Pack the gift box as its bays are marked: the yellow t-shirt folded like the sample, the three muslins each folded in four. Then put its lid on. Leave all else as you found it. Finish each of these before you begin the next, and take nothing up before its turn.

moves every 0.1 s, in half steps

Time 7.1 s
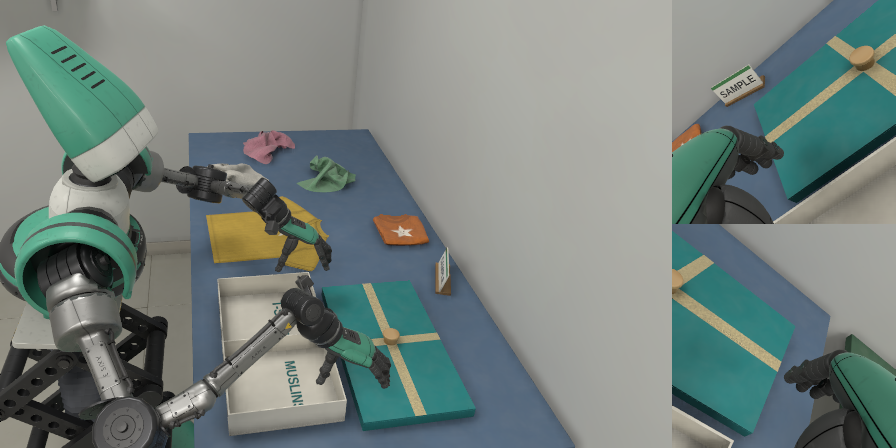C531 R518711459499600500598501520096t515488623i521606624m504606625r487607622l472604602e432689402 L490711549501600500402501481096t515512623i521394624m504394625r487393622l472396602e420693611

hold
L490482515500492500500
L473456538500478500500
L462434555500468500500
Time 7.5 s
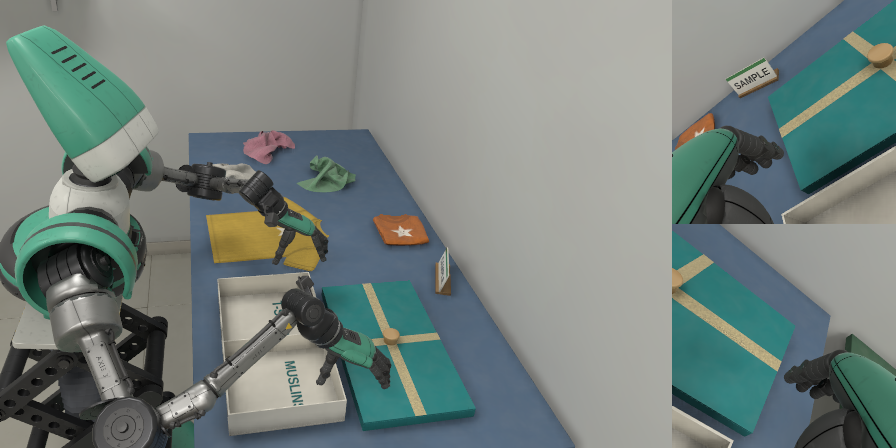C531 R518711459499600500598501520096t515488623i521606624m504606625r487607622l472604602e432689402 L487706554501600500404501471096t515512623i521394624m504394625r487393622l472396602e420692613

L458428562500464500500e497460528
L458426562500464500500e496434541
L460428563502464501500e493414548
L460428563501464503500e483392552
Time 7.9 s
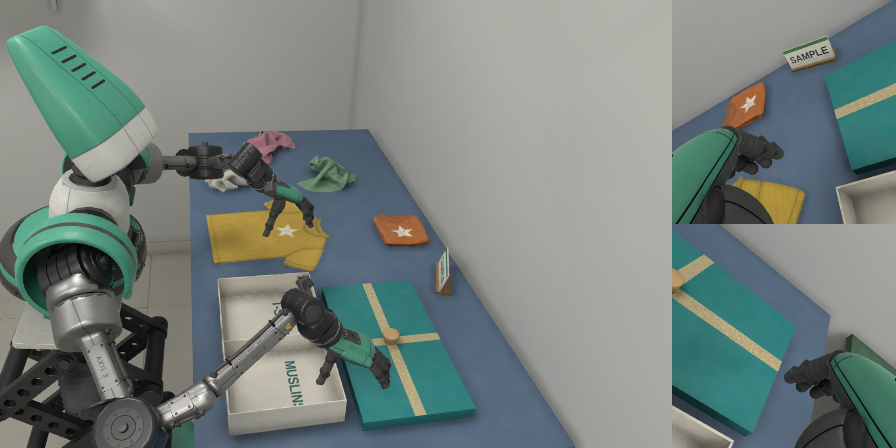C531 R518711459499600500598501520096t515488623i521606624m504606625r487607622l472604602e432689402 L479694565501600500413501451096t515512623i521394624m504394625r487393622l472396602e418681620

L458426562501462503500e473376551
L458426562499462502500e459372548
L458426562500464500500e452382535
L458428562500464500500e445394527
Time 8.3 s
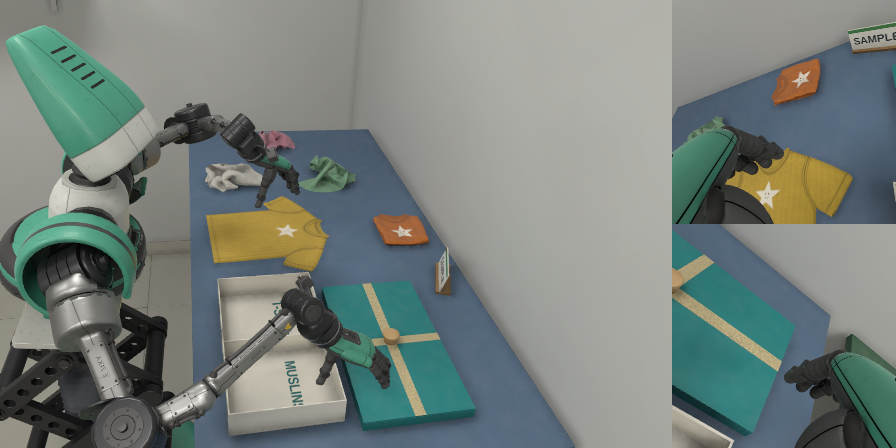C531 R518711459499600500598501520096t515488623i521606624m504606625r487607622l472604602e432689403 L471679577501600500428501431096t515512623i521394624m504394625r487393622l472396602e411656630

Re500500500 L458428562501464503500e440400518
L459428560501464503500e436402509
L459426560500464500500e429410505
L459426560500464500500e428418498
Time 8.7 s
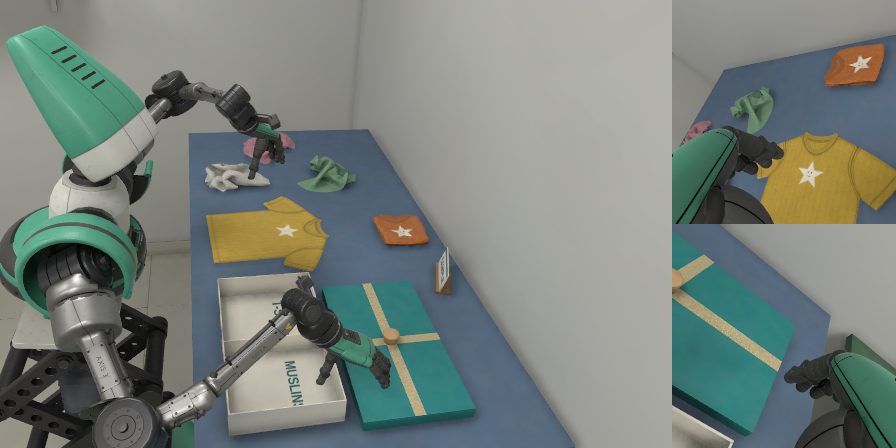C531 R518711459499600500598501520096t515488623i521606624m504606625r487607622l472604602e432689403 L463665589500600500448500415096t515512623i521394624m504394625r487393622l472396602e398637632

L458424562500466500500e426422490
L460426563502466501500e425424483
L460426563502464501500e429428476
L469444545502472501500e449448477
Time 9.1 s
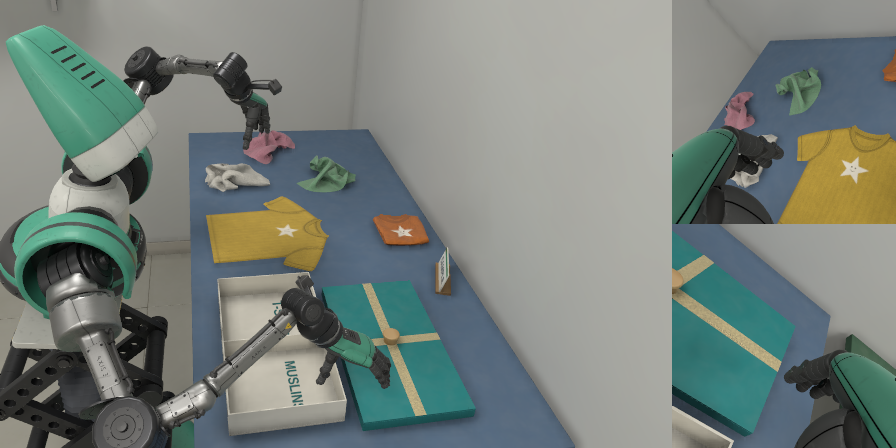C531 R518711459499600500598501520096t515488623i521606624m504606625r487607622l472604602e432689403 L455651602500600499470499405096t515512623i521394624m504394625r487393622l472396602e383622630

L483470523e475474487
hold
hold
hold
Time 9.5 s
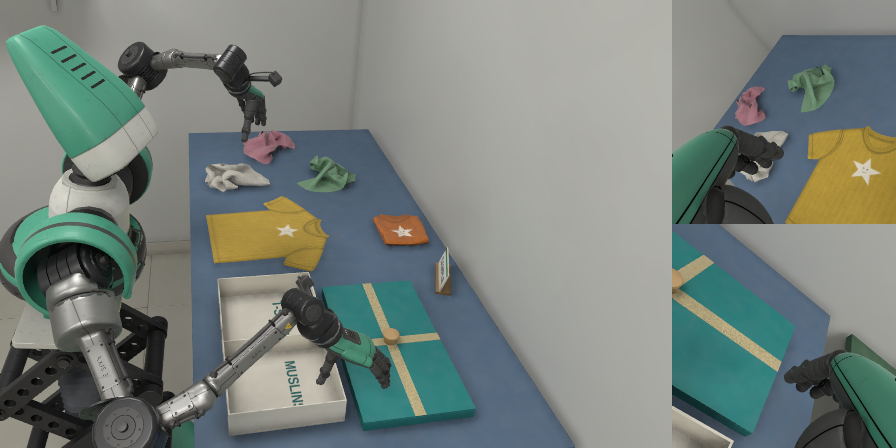C531 R518711459499600500598501520096t515488623i521606624m504606625r487607622l472604602e432689403 L453647605500600500476500403096t515512623i521394624m504394625r487393622l472396602e379619628

L523516521501514498500e509530516
L546532545501528498500e515560531
L562544562500534500500e515574535
L563542565500536500500
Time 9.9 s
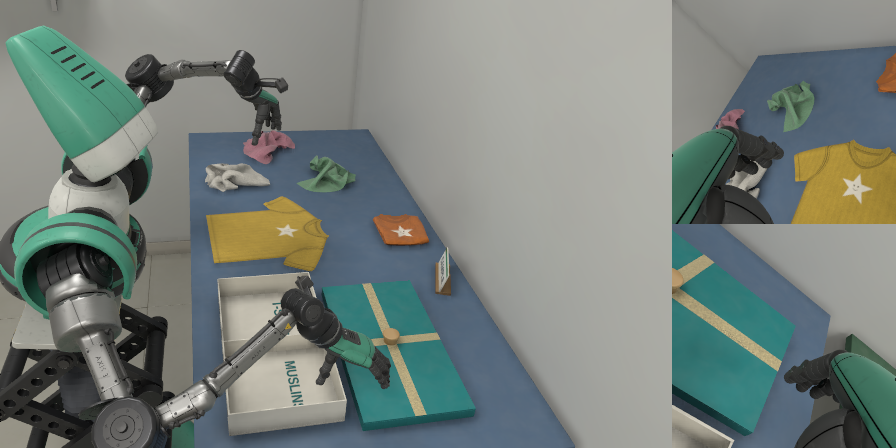C531 R518711459499600500598501520096t515488623i521606624m504606625r487607622l472604602e432689402 L462653613500600500459500409096t515512623i521394624m504394625r487393622l472396602e382628633

R500498500 L562542562500536500500
L558540561501536498500
L558540561501536498500
L560540561501536498500
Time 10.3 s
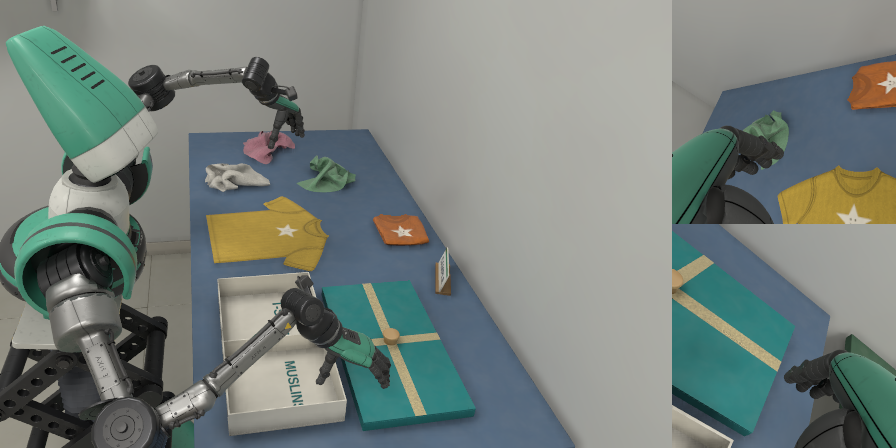C531 R518711459500600500598501520096t515488623i521606624m504606625r487607622l472604602e432689402 L474661626499600500437499422096t515512623i521394624m504394625r487393622l472396602e382636636

L560542561501536498500
L561544560501536498500
L561542560499536497500
L561542560499536497500
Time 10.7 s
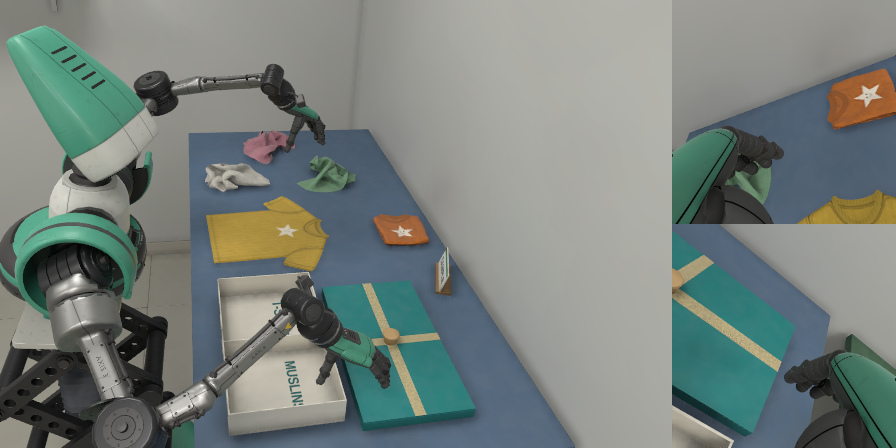C531 R518711459499600500598501520096t515488623i521606624m504606625r487607622l472604602e432689402 L486670638499600499420499440096t515512623i521394624m504394625r487393622l472396602e384640637

L560540561502536496500
L560540561502536496500
L561540560499536497500
L563542561499536497500
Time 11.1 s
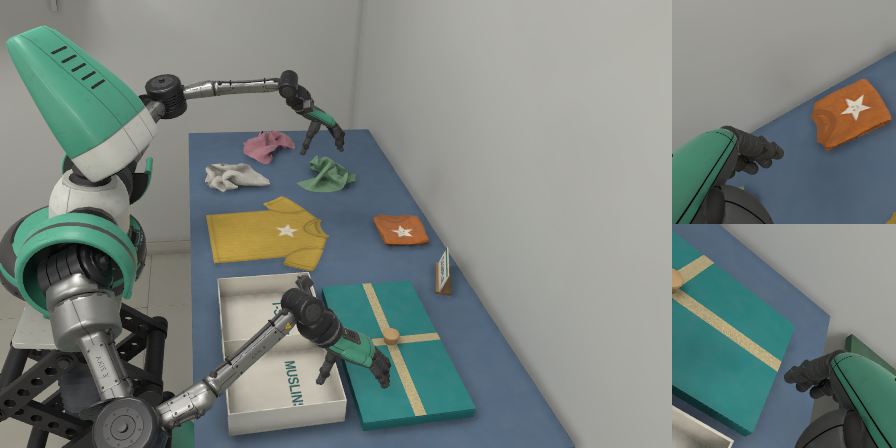C531 R518711459499600500598501520096t515488623i521606624m504606625r487607622l472604602e432689402 L497677648500600500409499459096t515512623i521394624m504394625r487393622l472396602e391641636

L563542561501536498500
L559538556501534498500
L538524536501522498500
L515510515
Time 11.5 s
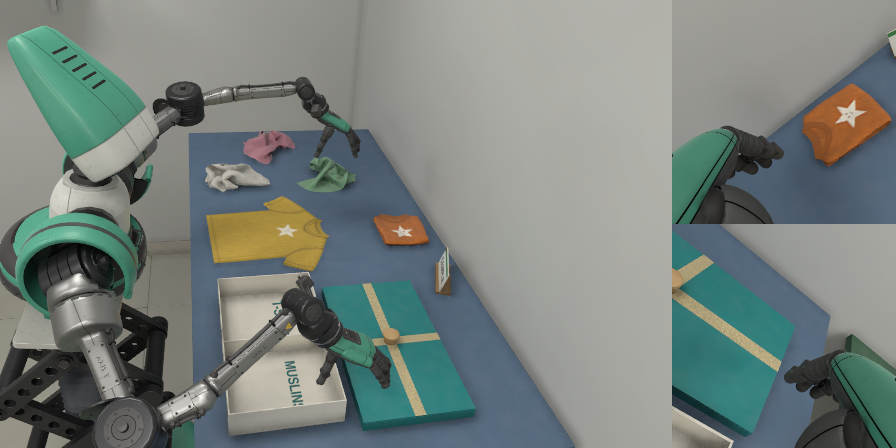C531 R518711459499600500598501520096t515488623i521606624m504606625r487607622l472604602e432689402 L508685659499600500402499480096t515512623i521394624m504394625r487393622l472396602e404644632

hold
hold
hold
hold
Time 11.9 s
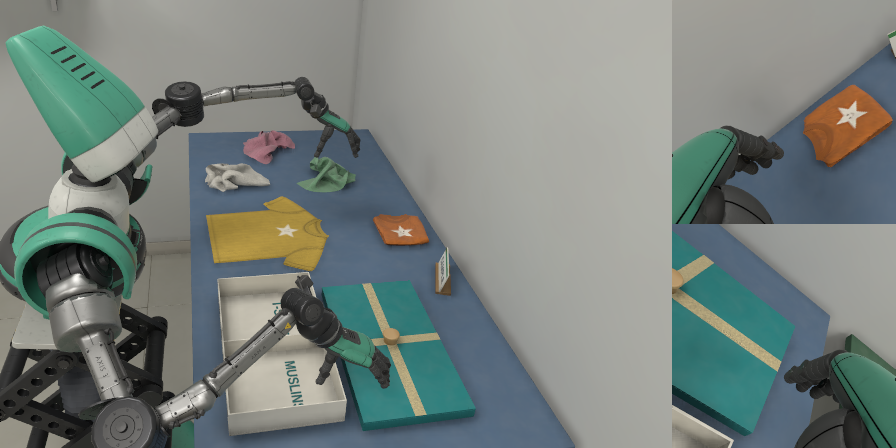C531 R518711459499600500598501520096t515488623i521606624m504606625r487607622l472604602e432689402 L508685659500600500402500480096t515512623i521394624m504394625r487393622l472396602e404644632

hold
B499503499
B498508497
B497515494
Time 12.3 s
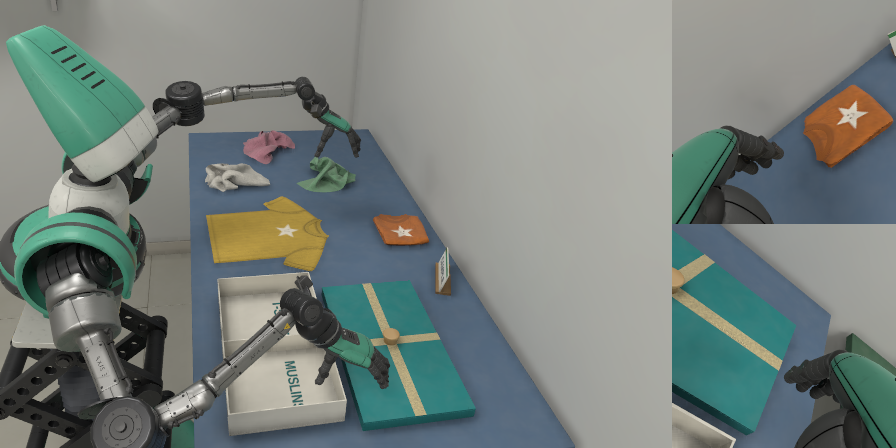C531 R517711459499600500598501520096t515488623i521606624m504606625r487607622l472604602e431689403 L508685659500600500402500481096t515512623i521394624m504394625r487393622l472396602e404644633

B496521491
B494527489
B493533486
B492538484
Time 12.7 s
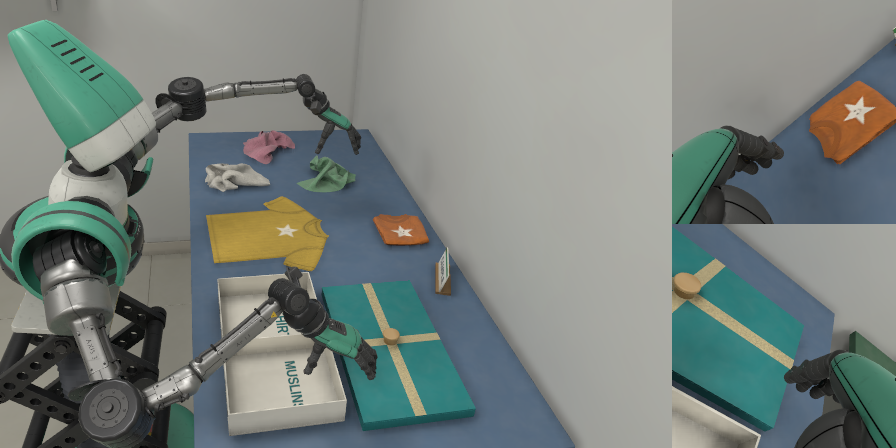C531 R510711466499600500599501516096t515488623i521606624m504606625r487607622l472604602e424689411 L509685666500600500401500484096t515512623i521394624m504394625r487393622l472396602e403644641

B491543482
B490547481
B489551479
B489554478
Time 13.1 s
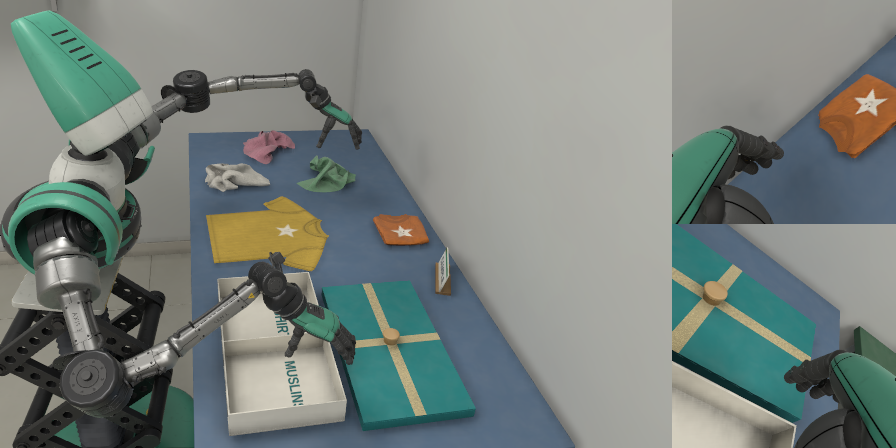C531 R501711475499600500599501512096t515488623i521606624m504606625r487607622l472604602e411689426 L509685675500600500401500489096t515512623i521394624m504394625r487393622l472396602e403644657

B488556477
B488558476
B488560475
B488561475
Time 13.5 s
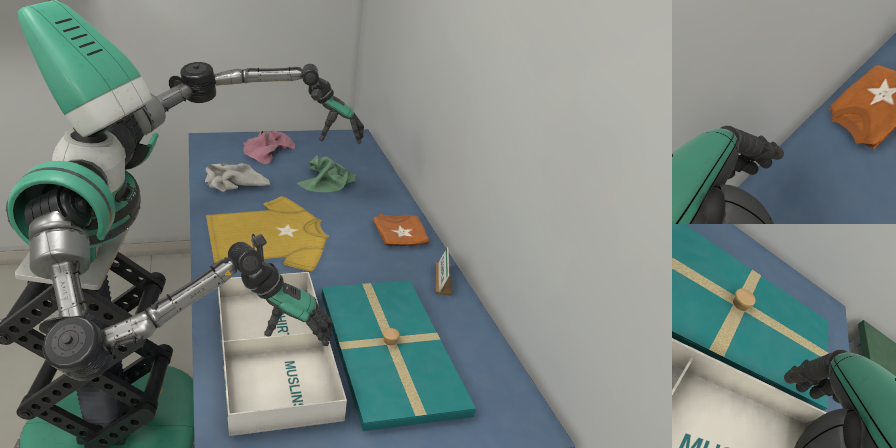C531 R488711490499600500600501504096t515488623i521606624m504606625r487607622l472604602e396689446 L511685689500600500400500496096t515512623i521394624m504394625r487393622l472396602e404644677

B488561475
B487560475
B488558476
B488556477
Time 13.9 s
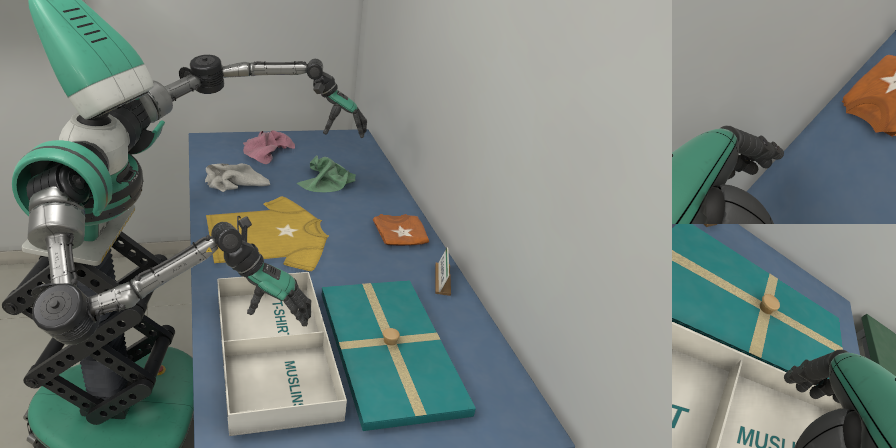C531 R477711505499600500600501497096t515488623i521606624m504606625r487607622l472604602e382689467 L514685702500600500400500503096t515512623i521394624m504394625r487393622l472396602e406644697

L501498498 B489553478
B489550479
B490546481
B491542483
